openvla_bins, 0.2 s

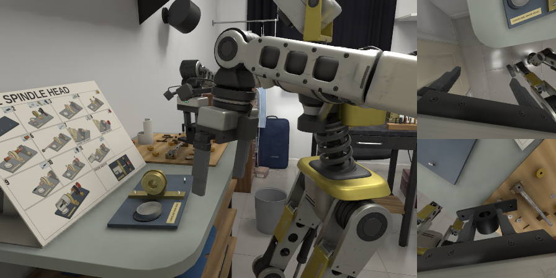R -52 -24 1039, 3 96 26, -68 -18 71, 44. L 21 66 514, -13 96 24, 59 -12 80, 110. Base. Camera 1229, -2 -97 -26

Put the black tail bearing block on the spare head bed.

114 129 88 127 88 118 77 128 128 128 128 128 128 255 128 128 128
